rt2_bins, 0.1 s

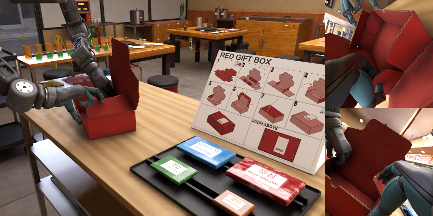R 137 -344 916, 55 22 -81, 75 29 59, 87, tips 16 -7 124, 24 96 125, 6 94 125, -10 41 66. L 220 -122 864, 49 7 -87, -14 99 0, 0, tips 19 -36 106, 20 -50 107, 6 -45 63, -10 -43 56. Base. Camera 156 -1242 1262, 23 90 -37, 97 -25 -1

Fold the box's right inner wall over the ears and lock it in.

0 129 128 128 130 125 130 146 129 138 127 128 123 128 128 123 127 128 128 127 128 128 128 128 128 128 255 128 128 128 128 128 128 128 128 128 128 128 128 128 128 128
